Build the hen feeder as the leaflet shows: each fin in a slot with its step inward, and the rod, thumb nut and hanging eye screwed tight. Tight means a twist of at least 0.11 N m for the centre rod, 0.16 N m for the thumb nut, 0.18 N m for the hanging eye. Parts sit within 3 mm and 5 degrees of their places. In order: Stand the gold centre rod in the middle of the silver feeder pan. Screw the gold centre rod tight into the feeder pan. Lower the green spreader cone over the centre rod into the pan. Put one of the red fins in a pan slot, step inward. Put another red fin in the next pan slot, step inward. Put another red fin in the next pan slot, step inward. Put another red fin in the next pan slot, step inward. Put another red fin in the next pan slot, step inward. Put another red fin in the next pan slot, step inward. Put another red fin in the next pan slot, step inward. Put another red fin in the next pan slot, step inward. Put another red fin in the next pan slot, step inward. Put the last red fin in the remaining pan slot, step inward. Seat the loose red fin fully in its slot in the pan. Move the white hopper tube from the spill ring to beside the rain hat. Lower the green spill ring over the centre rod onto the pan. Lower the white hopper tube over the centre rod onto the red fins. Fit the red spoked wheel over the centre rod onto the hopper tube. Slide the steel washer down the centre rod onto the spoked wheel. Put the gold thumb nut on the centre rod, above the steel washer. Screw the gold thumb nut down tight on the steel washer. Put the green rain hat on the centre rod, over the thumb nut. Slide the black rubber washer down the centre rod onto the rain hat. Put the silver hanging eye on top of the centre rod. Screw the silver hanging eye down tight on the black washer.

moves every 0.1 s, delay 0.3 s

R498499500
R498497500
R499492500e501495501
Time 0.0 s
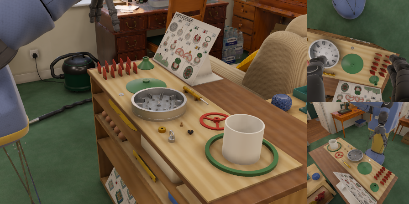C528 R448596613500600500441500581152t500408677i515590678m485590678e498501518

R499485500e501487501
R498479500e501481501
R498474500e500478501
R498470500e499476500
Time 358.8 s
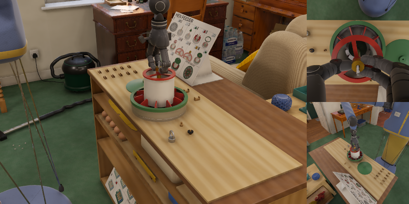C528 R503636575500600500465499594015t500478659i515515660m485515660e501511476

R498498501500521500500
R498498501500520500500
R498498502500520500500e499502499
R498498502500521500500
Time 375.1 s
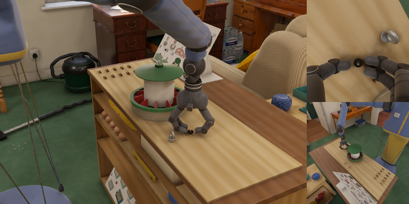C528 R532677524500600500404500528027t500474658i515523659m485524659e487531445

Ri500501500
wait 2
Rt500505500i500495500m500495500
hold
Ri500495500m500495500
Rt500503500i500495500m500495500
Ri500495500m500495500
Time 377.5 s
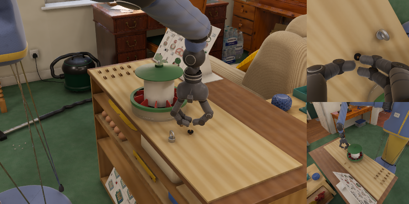C528 R531667526500600501404500526004t500484657i515512660m485509659e486529443

R500499500500500500500t500500501i500502500m500505500
Rt500489501i500513500m500514500
Rt500486501i500516500m500516500
hold
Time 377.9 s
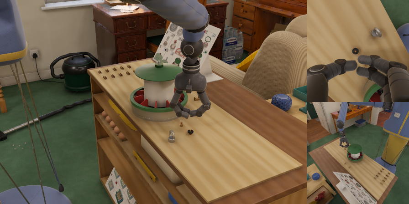C528 R530662528500600500403500524000t500487658i515508660m485508660e485526443

Rt500496500
R499504498t500499499
R501511495
R502515493
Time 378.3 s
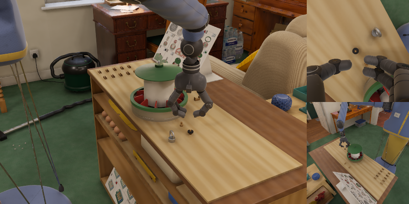C528 R530662528501600500403501524025t500475659i515522660m485522660e485526443

R502516493500500500500
R502517494
R500518496
R500518499
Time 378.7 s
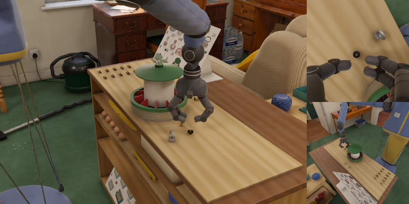C528 R531666526500600500403500524028t500474658i515525660m485524660e485528443

R499516500
R499510501e504504506
R498503500
R498499500
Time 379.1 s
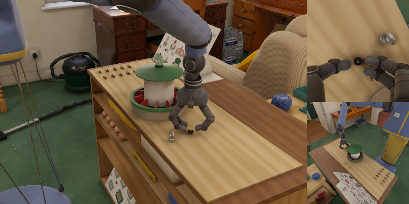C528 R531675524500600500403500524028t500474658i515525660m485524660e486532444

hold
Rt500503500i500498500m500498500
Rt500506500i500495500m500495500
Ri500495500m500495500
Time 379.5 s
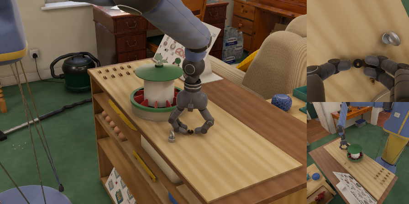C528 R531677524500600500403500524028t500474658i515525660m485524660e487532445

Rt500504500i500495500m500495500
Ri500495500m500495500
Rt500502500i500495500m500495500
Rt500503500i500495500m500495500
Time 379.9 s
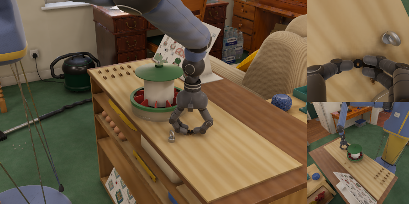C528 R531677524500600500403500524018t500479658i515520660m485520660e487532445

Rt500504500i500495500m500495500
Rt500499500i500495500m500495500
Ri500500499m500495500
Rm500498500
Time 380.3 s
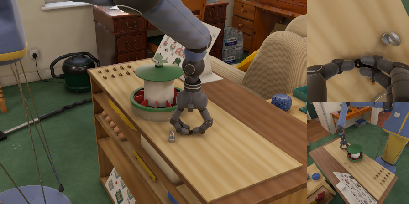C528 R531677524500600500403500524011t500481659i515515660m485514660e487532445

Rt500504499i500498499m500500499
Rt500505498i500497499m500500499
hold
Rt500503499
